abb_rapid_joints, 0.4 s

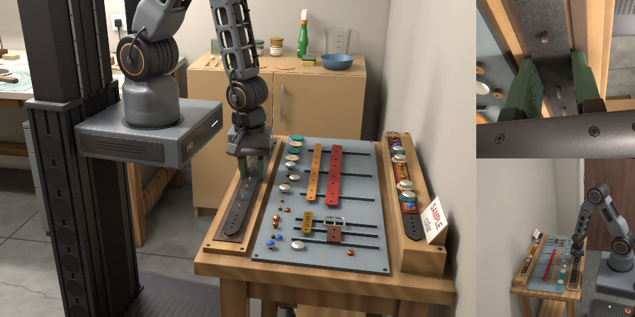R joints 14 26 141 7 10 -118, 348 -70 22, 7 0 -100, -99 -12 -7, 31. Torso joints 526. Base. Camera 654 -1089 528, -29 87 -41, 95 32 -1
MoveAbsJ [14.3,25.6,140.5,6.6,10.0,-117.6], vmax, fine, tool0;
g_MoveTo 31.1;
Set_torso [525.6];
Set_base [0.0,0.0,0.0];

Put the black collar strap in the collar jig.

MoveAbsJ [13.3,25.7,140.9,6.1,9.5,-116.1], vmax, fine, tool0;
g_MoveTo 20.4;
Set_base [0.1,0.0,0.0];
